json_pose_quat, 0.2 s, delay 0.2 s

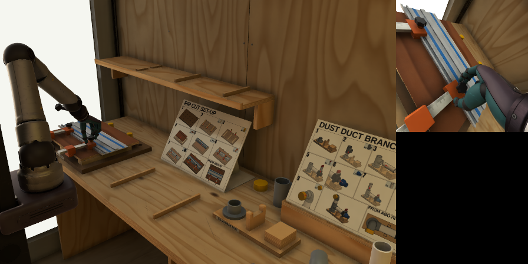R 431 382 98, -2 -1 -100, 89 46 -2, 44, tips 15 17 125, 24 76 126, 6 77 126, -10 40 66, -21 39 59. Base. Camera -333 -1229 811, 62 69 -37, 74 -67 -1
{"arm": {"position": [0.431, 0.382, 0.098], "rotation": [0.003, -0.520, -0.854, 0.009], "gripper": 0.044, "thumb": [0.015, 0.017, 0.125], "index": [0.024, 0.076, 0.126], "middle": [0.006, 0.077, 0.126], "ring": [-0.010, 0.040, 0.066], "little": [-0.021, 0.039, 0.059]}, "base": [0.000, 0.000, 0.000]}

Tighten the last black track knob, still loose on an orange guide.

{"arm": {"position": [0.433, 0.382, 0.103], "rotation": [0.003, -0.284, -0.959, 0.001], "middle": [0.006, 0.077, 0.125], "ring": [-0.010, 0.040, 0.065]}}
